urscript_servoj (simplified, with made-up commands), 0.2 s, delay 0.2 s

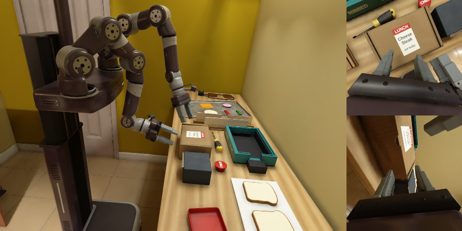R joints -45 48 76 69 46 -81 100, 415 -57 93, 95 -5 -31, 31 -2 95, 50. L joints -14 42 20 108 145 20 12, 478 42 151, 38 -29 -88, -61 -79 0, 52. Torso joints 882. Base. Camera 421 -920 606, -1 91 -42, 100 4 6
right: servoj([-0.7894, 0.8443, 1.3235, 1.2105, 0.8004, -1.4224, 1.7480])
right: rq_move(118)
left: servoj([-0.2420, 0.7284, 0.3461, 1.8932, 2.5388, 0.3420, 0.2081])
left: rq_move(114)
set_torso([0.882])
set_base([0.000, 0.000, 0.0000])

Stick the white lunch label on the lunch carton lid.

right: servoj([-0.6277, 0.7189, 1.4057, 1.3392, 0.6436, -1.5153, 1.7713])
right: rq_move(91)
left: servoj([-0.0817, 0.6539, 0.2939, 2.0036, 2.2927, 0.3491, 0.3022])
left: rq_move(93)
